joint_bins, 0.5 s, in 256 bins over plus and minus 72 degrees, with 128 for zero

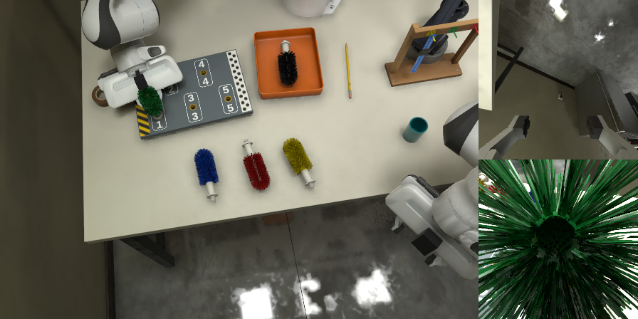R joints -43 41 26 118 65 46 35, 624 -411 49, 33 78 -54, 92 -39 -1, 17. L joints 51 0 -37 158 7 -3 1, 516 263 170, 40 -9 -91, 10 99 -5, 70. Camera 826 150 1013, -23 -29 -93, -68 73 -6

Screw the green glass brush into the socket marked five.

141 145 117 88 73 176 134 44 128 128 128 128 128 128 128 224
